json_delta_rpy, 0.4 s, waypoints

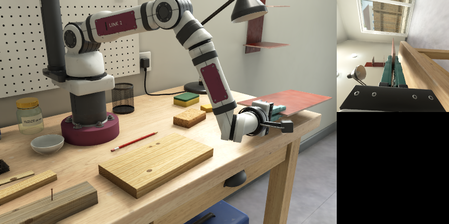R 363 -410 102, 99 9 -10, -10 -1 -99, 5. Camera -373 -789 381, 62 71 -34, 76 -66 0

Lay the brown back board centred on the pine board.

{"arm": {"position": {"x": -153.8, "y": 25.1, "z": 5.6}, "rotation": {"roll": 0.3, "pitch": -0.3, "yaw": 0.2}, "grip": 0.00}}
